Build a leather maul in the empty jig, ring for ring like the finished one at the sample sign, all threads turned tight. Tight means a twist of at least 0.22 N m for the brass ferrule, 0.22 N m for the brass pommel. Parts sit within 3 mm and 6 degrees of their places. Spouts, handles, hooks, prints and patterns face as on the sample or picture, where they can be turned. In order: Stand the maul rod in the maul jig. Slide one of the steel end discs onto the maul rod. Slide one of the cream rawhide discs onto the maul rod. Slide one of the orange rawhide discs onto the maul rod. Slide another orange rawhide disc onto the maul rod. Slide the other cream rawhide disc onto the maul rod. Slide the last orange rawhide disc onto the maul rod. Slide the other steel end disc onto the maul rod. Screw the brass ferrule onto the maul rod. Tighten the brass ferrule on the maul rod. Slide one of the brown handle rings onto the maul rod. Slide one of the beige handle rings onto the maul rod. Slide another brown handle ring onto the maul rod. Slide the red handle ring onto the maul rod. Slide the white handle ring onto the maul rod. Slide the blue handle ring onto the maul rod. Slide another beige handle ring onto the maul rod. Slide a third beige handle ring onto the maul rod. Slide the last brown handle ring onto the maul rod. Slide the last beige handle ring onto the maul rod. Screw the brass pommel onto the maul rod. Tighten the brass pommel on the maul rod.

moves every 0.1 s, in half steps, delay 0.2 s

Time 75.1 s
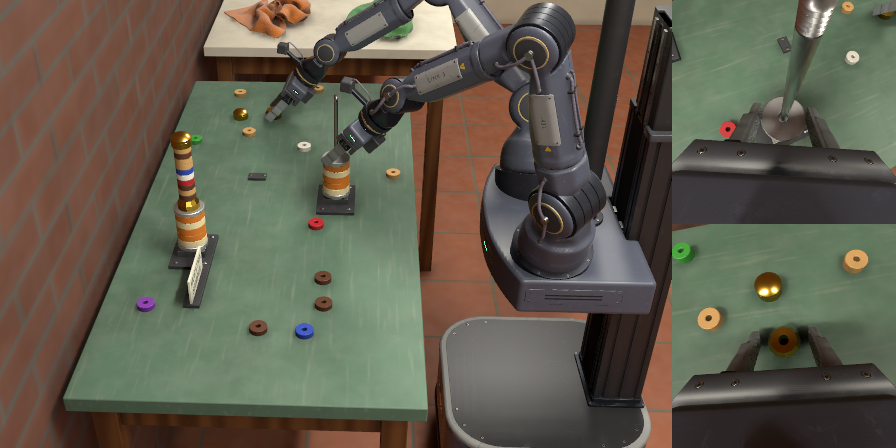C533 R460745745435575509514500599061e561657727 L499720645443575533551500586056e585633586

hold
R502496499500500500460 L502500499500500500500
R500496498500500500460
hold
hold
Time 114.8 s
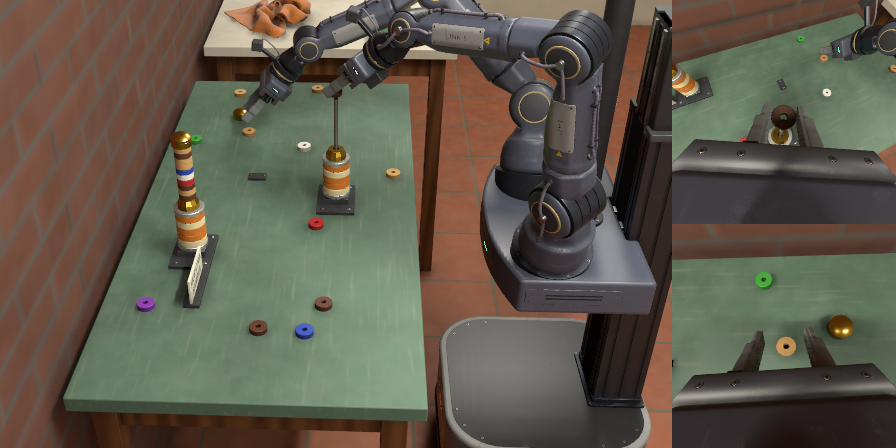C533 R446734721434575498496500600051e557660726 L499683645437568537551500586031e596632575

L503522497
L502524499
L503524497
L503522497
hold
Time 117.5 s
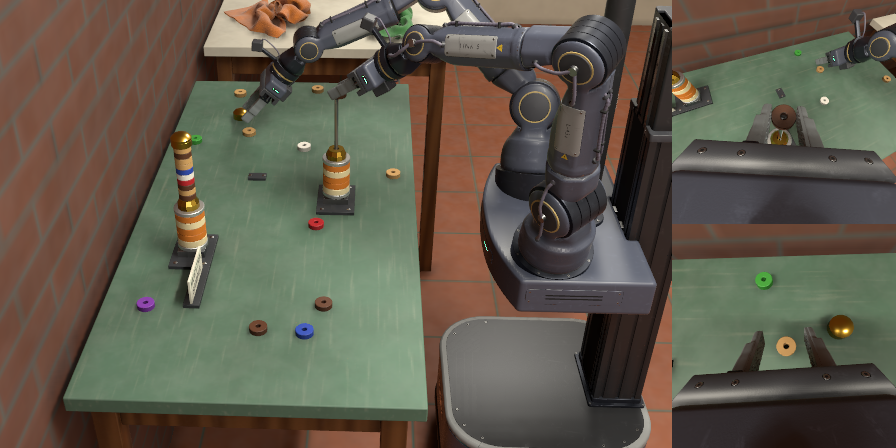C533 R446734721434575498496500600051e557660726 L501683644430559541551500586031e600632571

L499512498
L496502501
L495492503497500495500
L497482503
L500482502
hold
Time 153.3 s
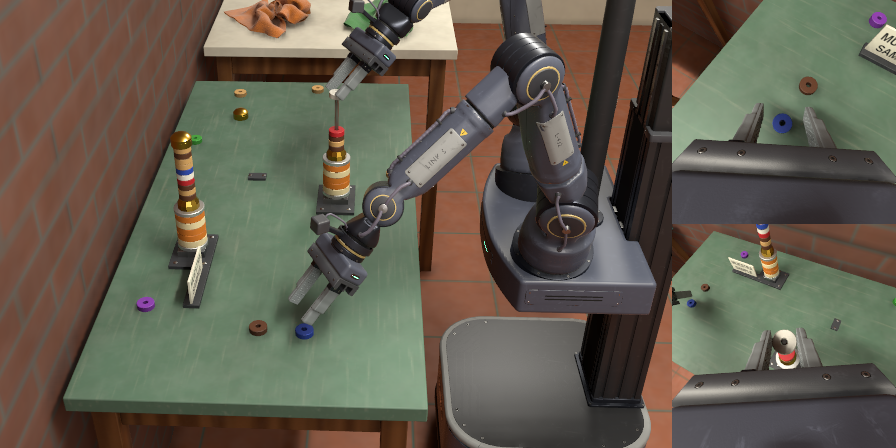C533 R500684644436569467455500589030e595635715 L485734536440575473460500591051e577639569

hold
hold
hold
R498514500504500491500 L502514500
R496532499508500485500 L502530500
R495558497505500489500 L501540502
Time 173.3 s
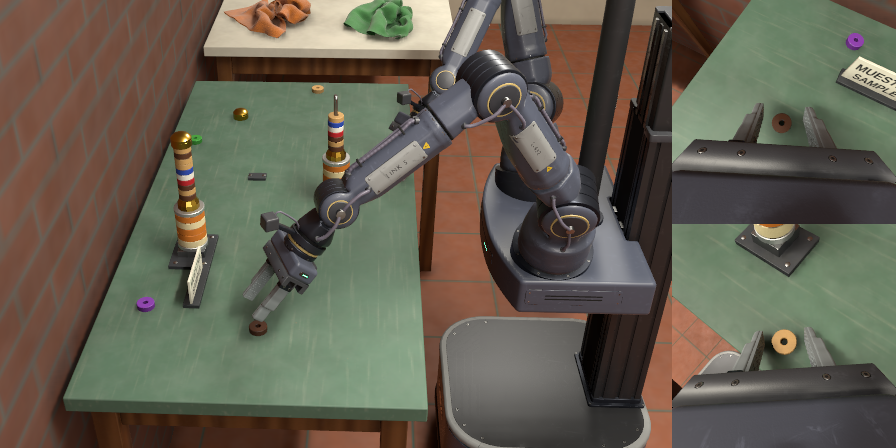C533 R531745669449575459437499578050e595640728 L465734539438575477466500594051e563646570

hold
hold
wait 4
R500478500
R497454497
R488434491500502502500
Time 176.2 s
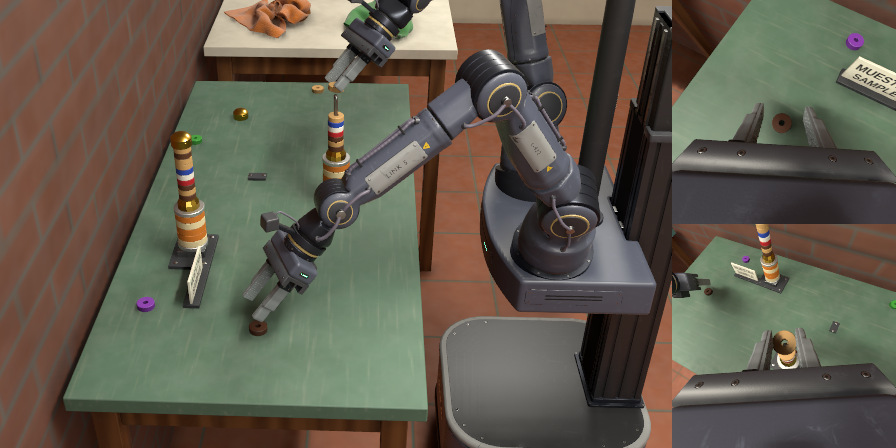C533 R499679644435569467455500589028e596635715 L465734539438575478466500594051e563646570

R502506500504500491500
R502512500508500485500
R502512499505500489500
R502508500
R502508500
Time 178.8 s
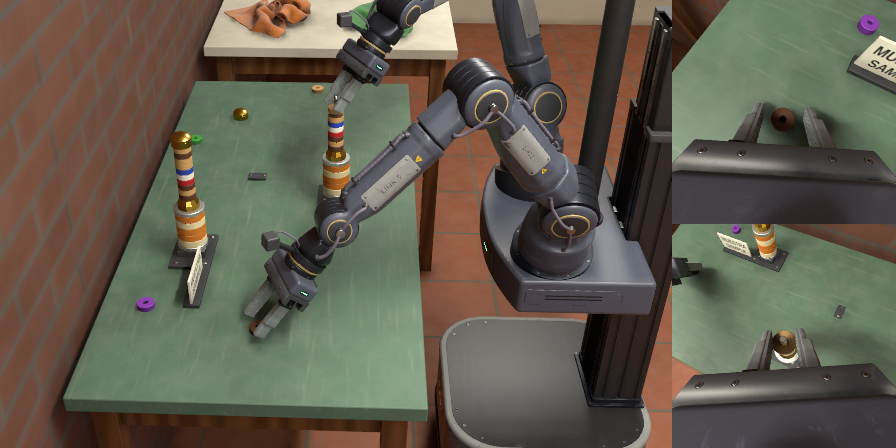C533 R499692644444578471455500589028e589635713 L465744539438575477466500594051e558649570

hold
R502502500498500500517 L500498502500500500460
L500498502500500500460
L502498500500500500460
R502500500500500500500
L502496500
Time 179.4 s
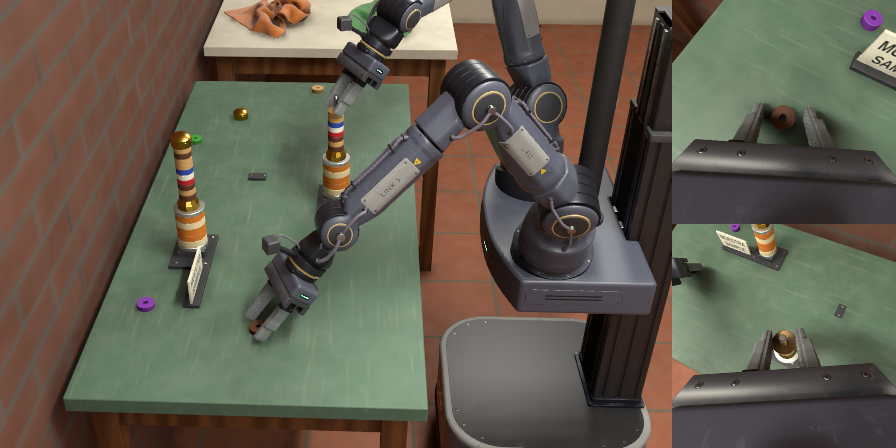C533 R499694644444578471455500589034e589636713 L465746539438576478466500594051e557650570

L501498502500500500461
hold
L502498500
hold
hold
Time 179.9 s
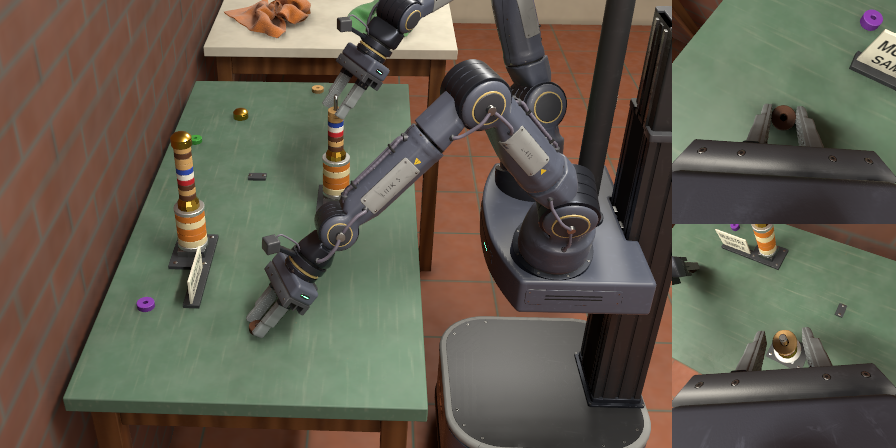C533 R499694643444578472455500589045e589636713 L465746539439576478466500594030e557650570

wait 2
R520496511 L503476505
R537496526500502500506 L506456516500502502500
R542500556500508500500 L516438543501510502500
R533510583500514500500 L522434569501518502500
R514522600500520500500 L528432585500522502500
R494530604500522500500 L529436590500522502500
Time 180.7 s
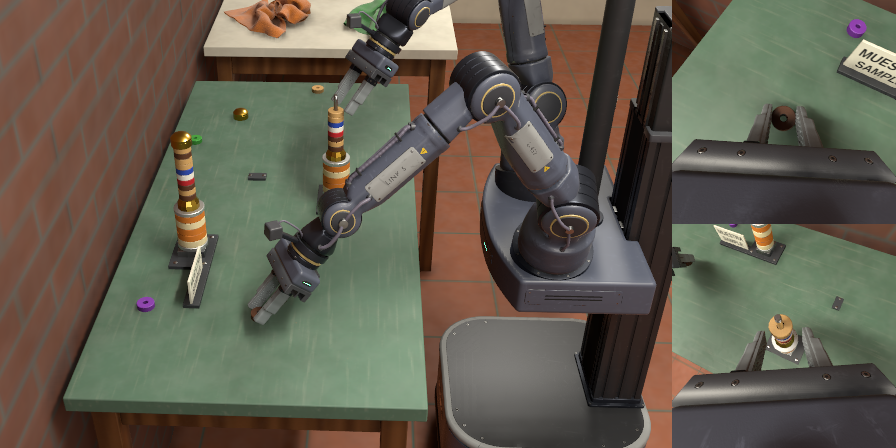C533 R504694649443578473457500590051e596635716 L466738543437575480468500595029e563646571

R484532605502524500500 L529438590500522502500
R484530605501524502500 L529438588501520502500
R486532606501526502500 L531436588501522502500
R486532606500526500500 L531436590500522502500
R484532603500524500500 L531438590500522502500
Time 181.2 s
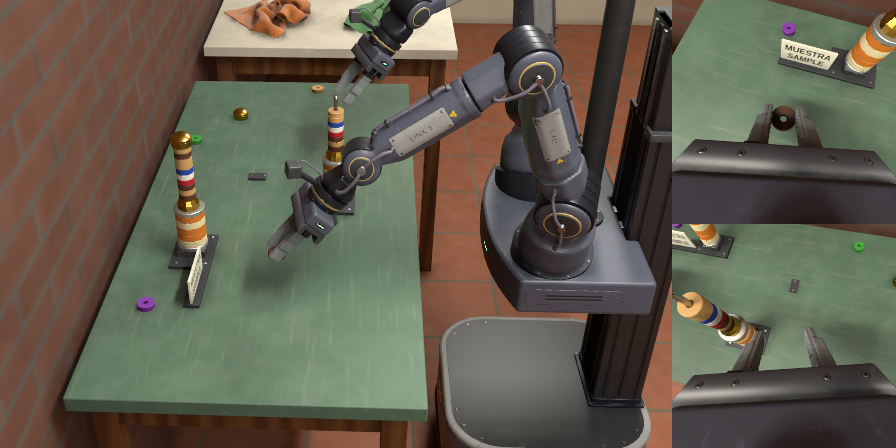C533 R503701676439577485476500597051e606635720 L473721566433574492488499599029e579637573

R484530605500524502500 L529438590501522502500
R486530604501524502500 L529438588501522502500
R486532606502526500500 L533436591500522502500
R486532604500526500500 L533436591500522502500
R486530604500524502500 L531438590501522502500
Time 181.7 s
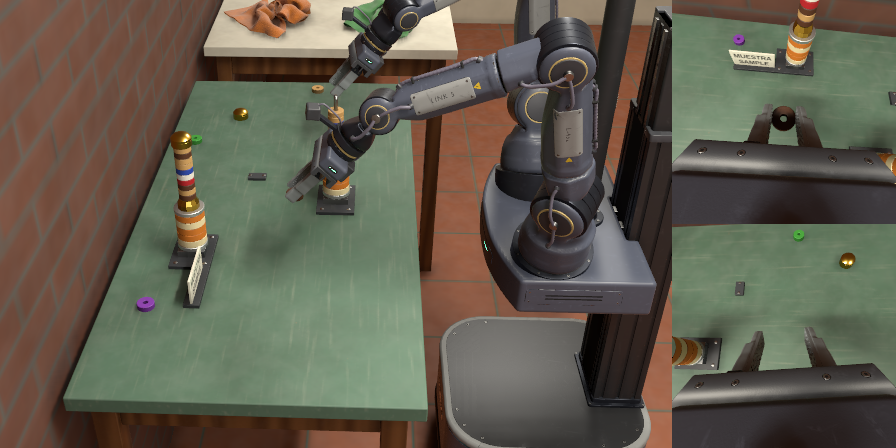C533 R499710704436577499498500600051e607635721 L481705589431572506508499600029e592633571

R486530606501524502500 L531438590502522500500
R486530606502526500500 L531436588501522502500
R488530606500526500500 L533436591500522502500
R488530604500526502500 L533438591500524502500
R488532606501526502500 L534444595501524502500
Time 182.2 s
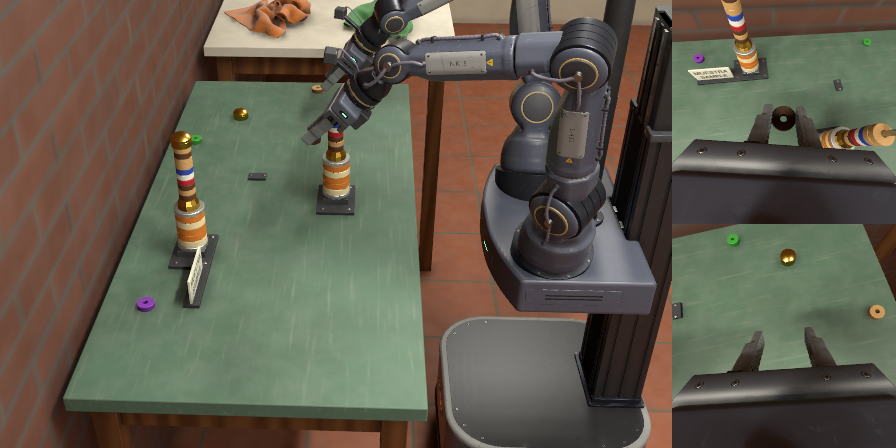C533 R494718731437577513521500598051e600636722 L488689613433571520527499596029e598633569

R486530604502524500500 L534454593501522502500
R487530602502524500500 L535474589501520502500
R488530604501524502500 L531492582501518502500
R489530602500524502500 L519512554500512502500
R490528598500524502500 L512522528500506500500
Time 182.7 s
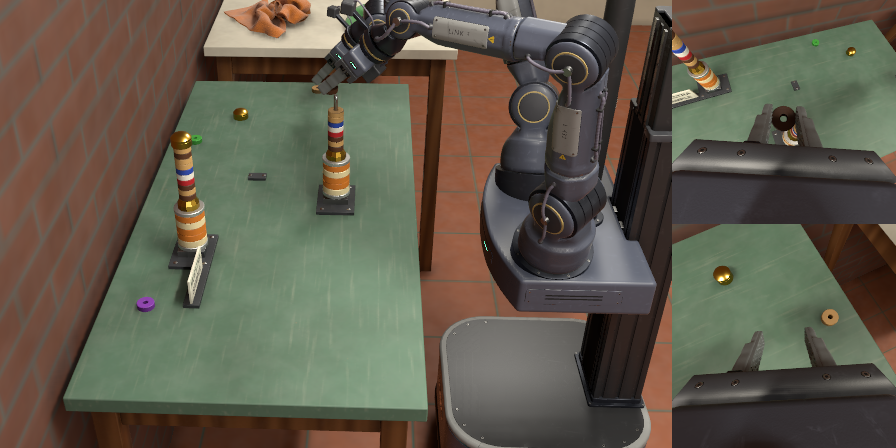C533 R491727759441576527542500591051e589640726 L497676638436570533546500589029e597632572

R491522576502520500500 L505518505
R494514550502512500500
R498506526
R502500509500502500500
hold
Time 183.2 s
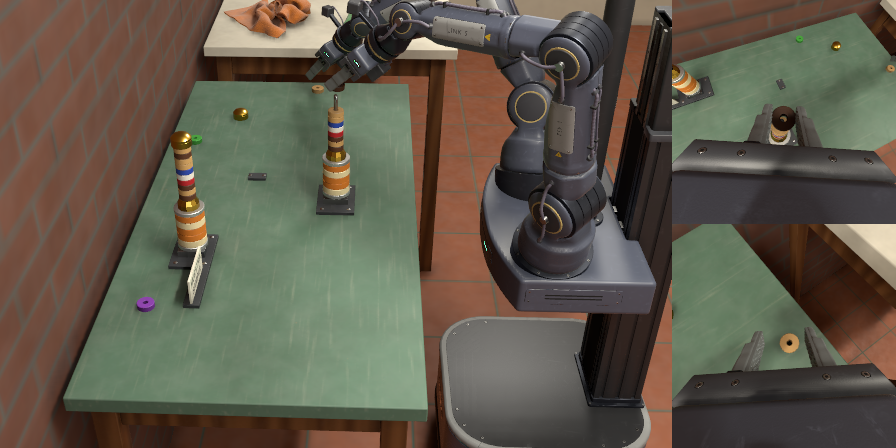C533 R487734781447576538558500582051e579647731 L499680645438570537551500586029e596632574

L502498499
hold
hold
R501496496
R500496494 L501500496
hold
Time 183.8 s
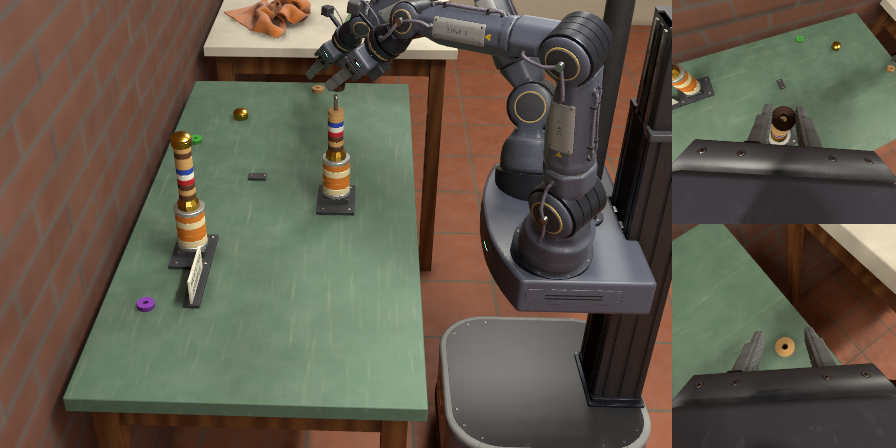C533 R488734782447576538558500581051e578648731 L499680645438570536551500586029e596632574

hold
hold
L502508499
L502516499
L500518498
L502512499
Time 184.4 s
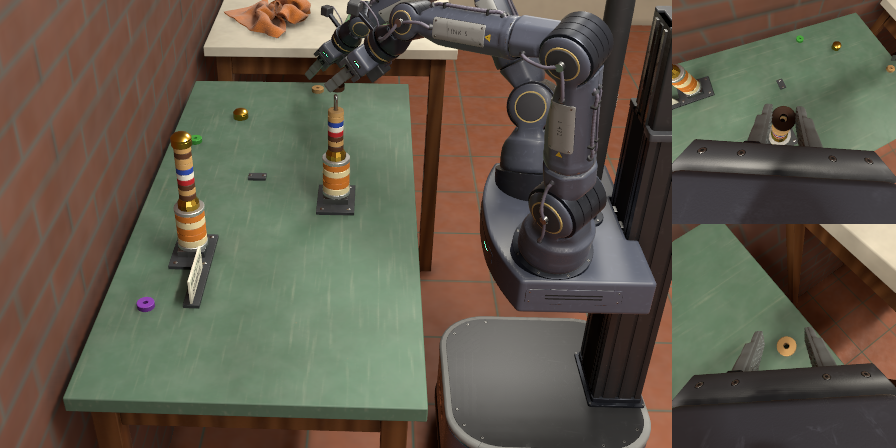C533 R487734782447576538558500581051e578648731 L499680645438570537551500586029e596632574

L505510497
L507510496
L505508497
L502506499
L502506499
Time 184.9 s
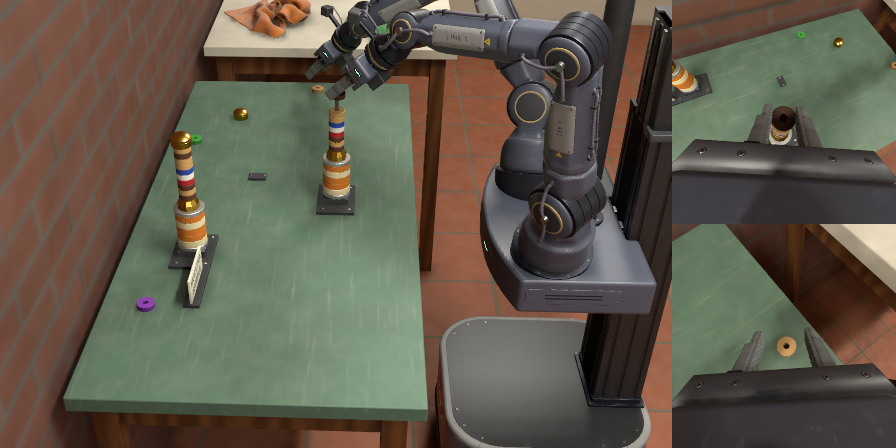C533 R487734782447576538558500581051e578648731 L500684645438570536551500586029e596632574

L503506497
hold
hold
hold
R502512499
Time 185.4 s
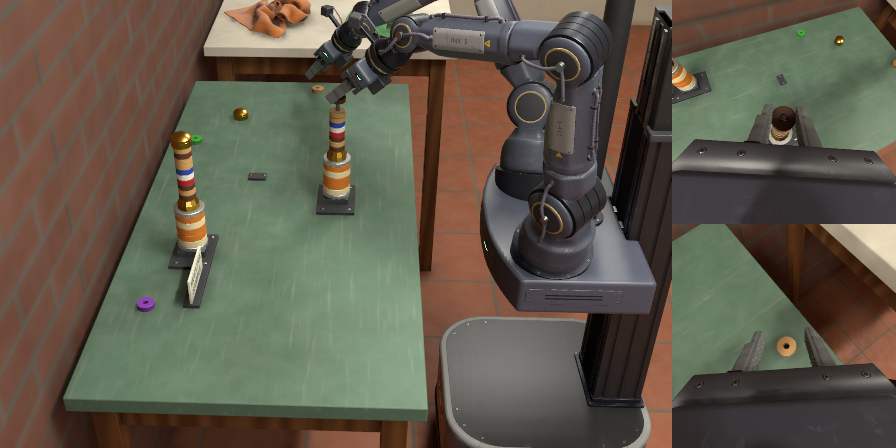C533 R487734782447576538558500581051e578648731 L500686645438570536551500586029e596632574

R502530499 L502500499498500500500
R502540499 L500510502494500492500
R502538500501500502500 L497520503491500485500
R502532500 L498526501495500488500
R502526499 L500524498
R502512499 L503514497
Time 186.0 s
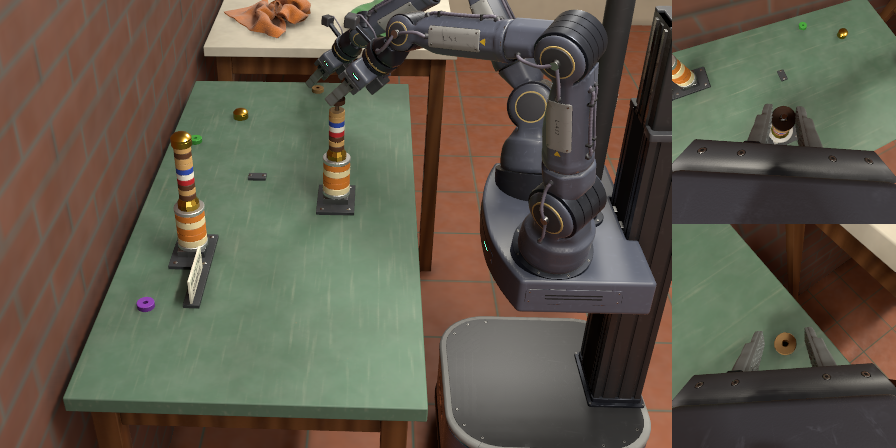C533 R487742782447575538558500581051e574650731 L499688645442574534551500586029e593632576

hold
R500498498
R500498498500500500460 L500502498500500500516
R500498498500500500460
R502498499500500500460
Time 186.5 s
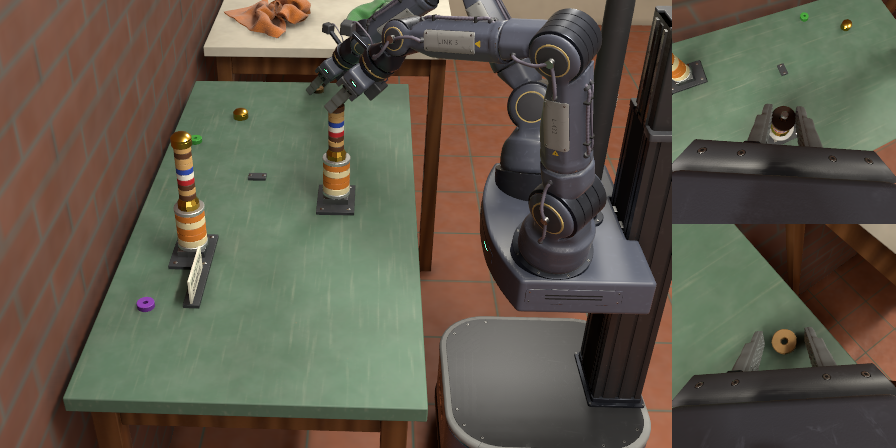C533 R487745782446575538558500581051e572651731 L499691645443575533551500586029e592632577

R502498499500500500460 L502500499
R502496499500500500468 L502498499500500500500
hold
hold
hold
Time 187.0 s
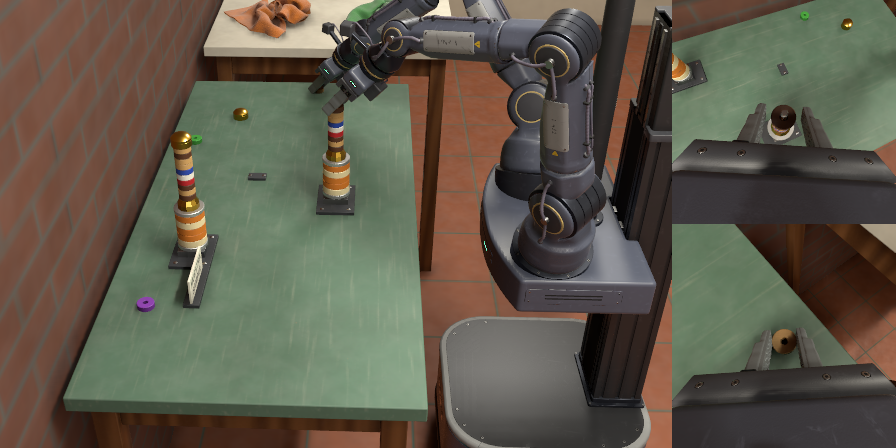C533 R488745782447575538558500581031e572651731 L499692645444576533551500586045e592632577

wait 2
R501478494e514494501 L520496486
R501460488e523486500 L534494478
R502464490 L530494481e528498488
R501486494 L512498493e518496509
Le512496517
Le512494519
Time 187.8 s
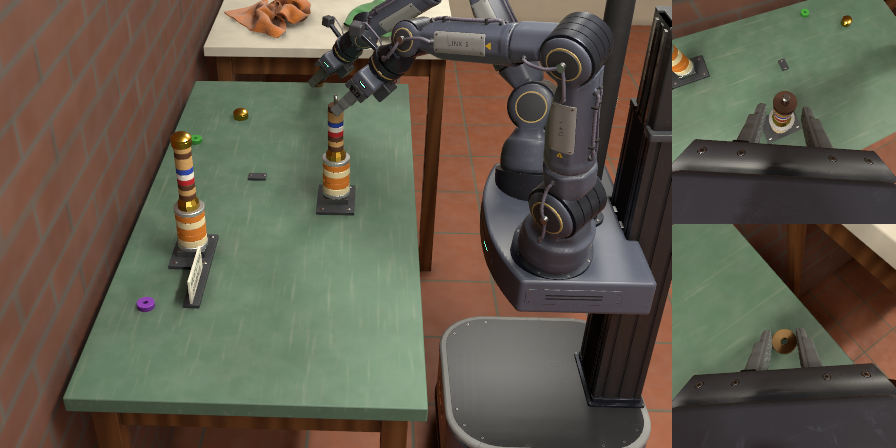C533 R488740780447575538558500581031e576649731 L504691642443575533550500586045e597632574

Le512494519
Le512496519
Le513496522
Le514496524
Le514496526
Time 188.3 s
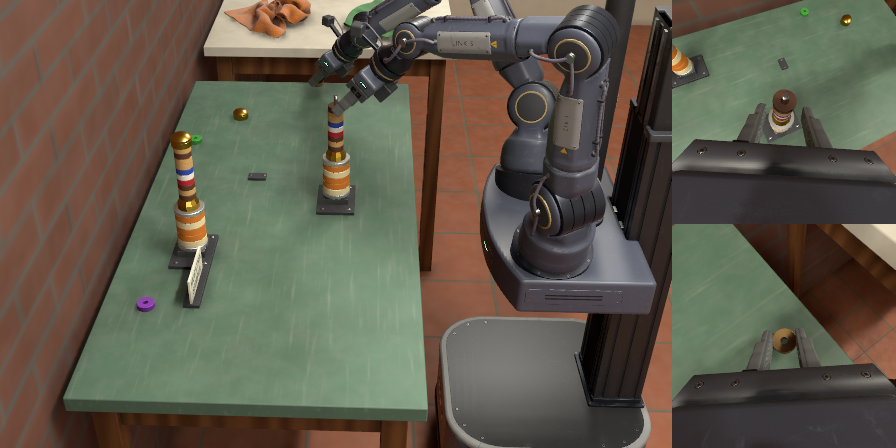C533 R488740781447575538558500581028e576649731 L504691642444576533551500586045e600631579

Le514496528
R503490488500498500500 L505500495501500502505e517498515
R504470453500488500500 L518504484506502510500e521502474
R506450421501480502500 L529510476512506517500e523508434
R508442403501478502500 L524512477519508523500
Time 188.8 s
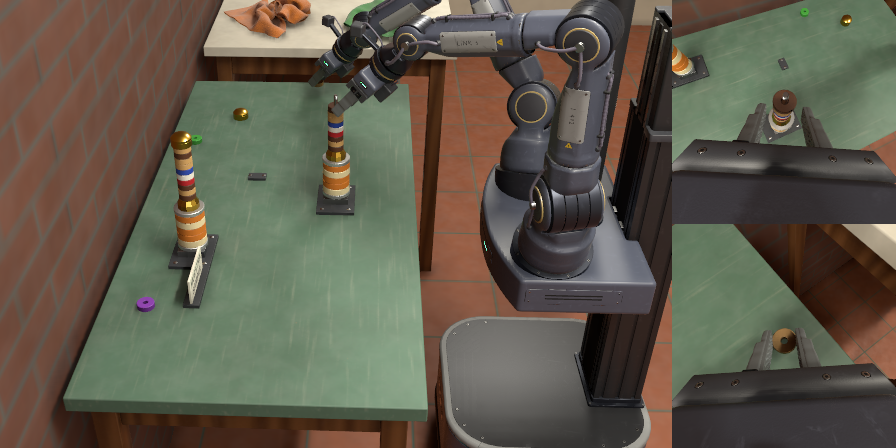C533 R488740780447575538558500581028e576648730 L504691642443575533551500586045e604630584

R509446399500478502500 L514514485522508528500
R507448399500476502500 L509516490521508530500
R508448397500476502500 L510518492521510530500
R509448399500476502500 L511518490523510531500
R509446397500476502500 L509518488523510533500
